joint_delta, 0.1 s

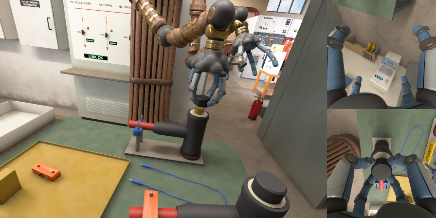R joints -50 45 42 73 -30 -107 70, 722 72 278, 0 -1 -100, 47 -88 0, 48, tips 0 -34 178, 35 0 178, 0 34 178, -33 0 178. L joints 3 0 12 139 0 -107 20, 561 370 364, 50 13 -85, -68 -54 -49, 195, tips 0 110 179, 110 0 179, 0 -110 179, -110 0 179. Torso joints 653. Camera 1261 -216 497, -88 23 -43, 20 97 10

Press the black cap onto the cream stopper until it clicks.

R495503510502493501495486t500527486i462499478m502461477r536501478 L500500500500500499500500r500500500
